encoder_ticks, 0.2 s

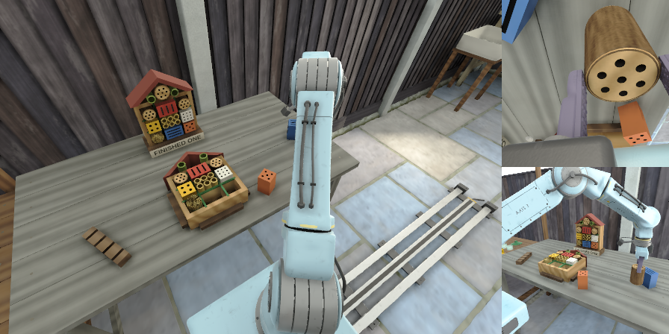R joints 38 51 -7 69 -13 70 15, 540 -423 143, 0 0 -100, -99 -17 0, 54. Torso joints 529. Base. Camera 7 143 716, 57 -35 -74, -53 -85 0
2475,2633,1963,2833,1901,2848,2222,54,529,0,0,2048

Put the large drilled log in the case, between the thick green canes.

2453,2600,1956,2837,1890,2885,2230,44,529,0,0,2048
